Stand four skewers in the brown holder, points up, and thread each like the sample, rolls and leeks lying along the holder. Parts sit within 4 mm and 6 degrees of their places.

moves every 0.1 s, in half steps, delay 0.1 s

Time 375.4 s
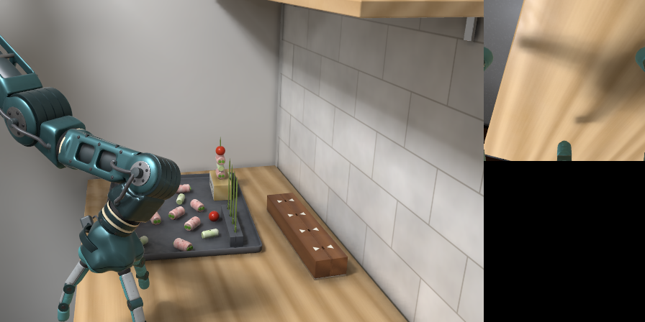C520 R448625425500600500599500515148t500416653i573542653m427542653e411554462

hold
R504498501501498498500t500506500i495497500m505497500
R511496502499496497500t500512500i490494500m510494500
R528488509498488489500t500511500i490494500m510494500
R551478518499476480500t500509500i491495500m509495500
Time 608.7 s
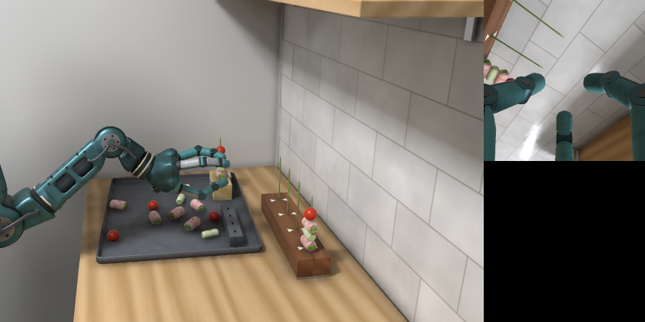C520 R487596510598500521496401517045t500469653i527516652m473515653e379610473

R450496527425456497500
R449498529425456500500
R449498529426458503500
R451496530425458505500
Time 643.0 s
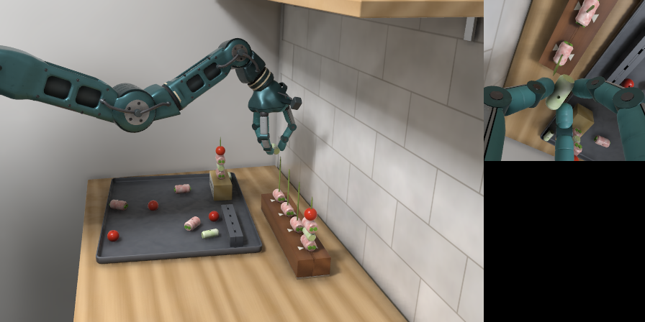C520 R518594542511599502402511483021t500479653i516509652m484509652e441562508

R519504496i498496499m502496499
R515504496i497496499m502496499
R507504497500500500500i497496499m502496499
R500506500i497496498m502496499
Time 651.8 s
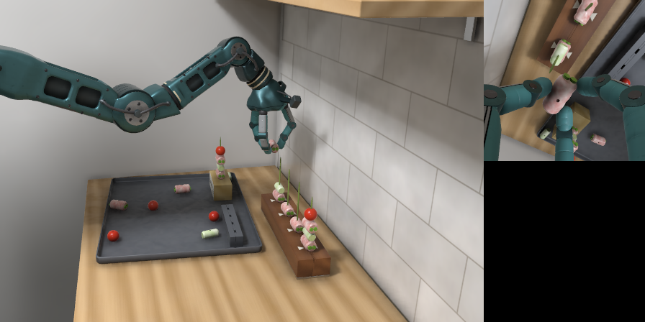C520 R517593542510600501402510480029t500477652i520511652m481511652e441562508

R507504500i500497500m500498500
R517504500501500503500i500497500m500498500
R524504500i500497500m500498500
R521506497i500497499m500498500
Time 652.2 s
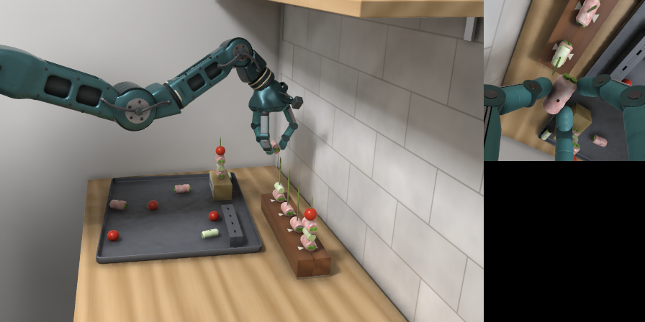C520 R518593542509600501402509480029t500477652i520511652m480511652e442560508

R512506496i500497499m500498500
R506506499i500497499m501497499
R502506501i500497499m501497499
R500508500i500497499m500497499
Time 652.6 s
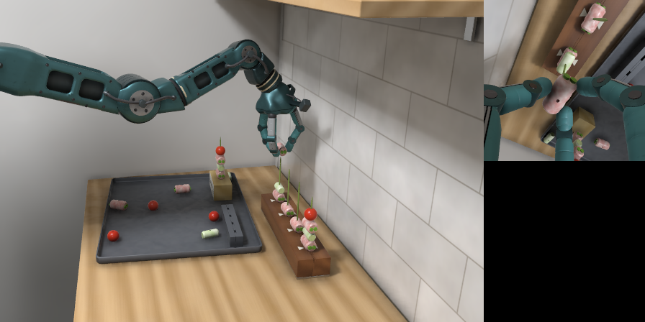C520 R522595542508600501402508480029t500477652i520511651m480511652e444557508

R500508500i500497500m500498500
R500506500i500497500m500498500
Ri500497500m500498500
Ri500497499m500497499
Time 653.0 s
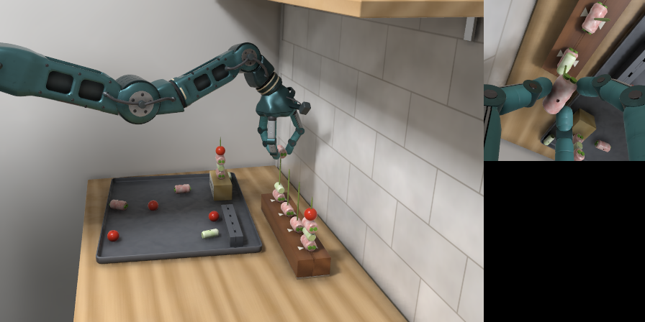C520 R522596542509600501402509480029t500477652i520511652m480511652e443557507

Ri500497499m500497499
Ri500497499m500497499
R500508500i500497500m500498500
R499518497i500497500m500498500
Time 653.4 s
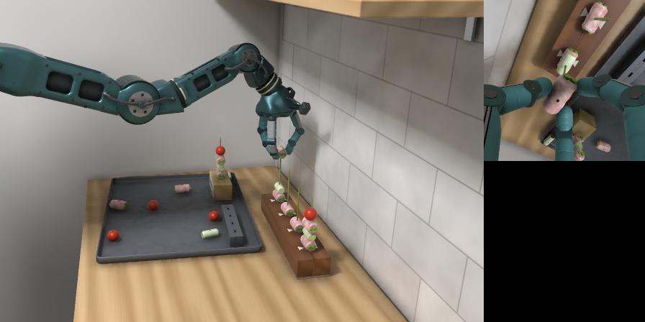C520 R522596542509600502402509480029t500477652i520511651m481511652e443557507

R499538497i500497500m500498500
R499554497i500497499m500497499
R498564499i500497499m500497499
R498562499i500497499m500497499
